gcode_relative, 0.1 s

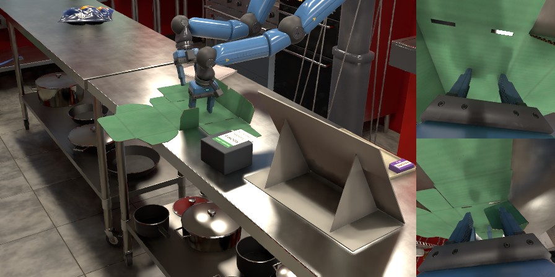R 587 -146 1034, 6 46 -88, -100 7 -3, 60. L 646 26 988, -2 -25 -97, 99 -11 0, 60. Base. Camera 1586 1641 1801, -46 -77 -44, -86 52 0

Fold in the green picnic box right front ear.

T1 G91 G1 X-0.8 Y15.6 Z-5.2 A0.4 B0.4 C0.2 S60.0
T2 G91 G1 X0.0 Y0.0 Z0.0 A0.0 B0.0 C0.0 S61.0
